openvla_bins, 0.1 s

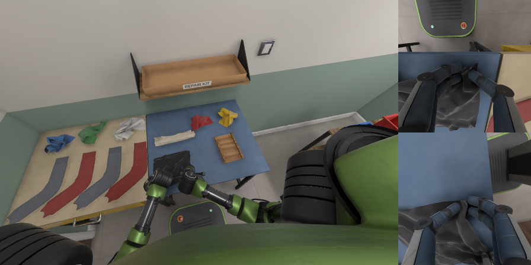R -53 276 855, 0 53 85, 6 85 -52, 13, tips 0 -17 144, 12 14 146, -12 13 145. L -224 328 822, 5 51 86, -99 13 -2, 12, tips 0 15 144, 12 -13 146, -12 -14 146. Base. Camera 1669, 0 -53 -85

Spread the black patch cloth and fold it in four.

128 128 127 128 128 128 96 128 131 128 128 126 128 128 126 128 127 128 129 128 128 128 87 128 128 128 128 129 129 128 130 129 128 128 128
